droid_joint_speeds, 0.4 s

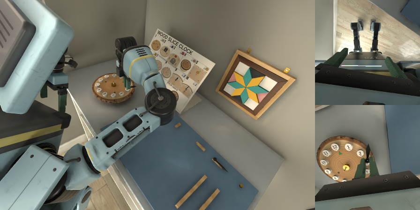R joints 144 32 -91 88 -76 98 -94, 571 -160 105, 0 0 -100, -48 -88 0, 12. L joints 142 6 -69 107 -48 100 -82, 284 -26 176, -38 1 -93, -22 -97 8, 110. Torso joints 224. Base. Camera 62 -487 624, 66 20 -73, 41 -91 12

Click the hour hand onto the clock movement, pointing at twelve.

[-0.08, -0.57, 0.07, -0.47, -0.06, 0.00, -0.51, 1.00, 0.00, 0.00, 0.00, 0.00, 0.00, 0.00, 0.00, 0.00, 0.000, 0.000, 0.000, 0.000]
